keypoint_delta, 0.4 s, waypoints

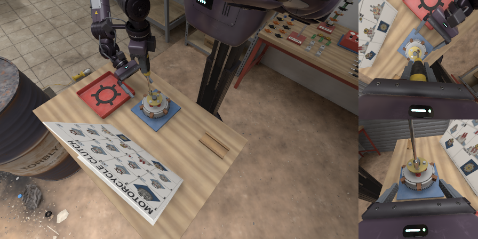R -152 603 488, 64 54 -55, -65 0 -76, 110. L -106 429 449, 0 100 0, 8 0 100, 29. Base. Camera 1539, 4 88 47, 100 -4 0

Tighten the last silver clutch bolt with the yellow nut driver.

R499500500500500499500501499 L498499498496501472504501530 B500500500
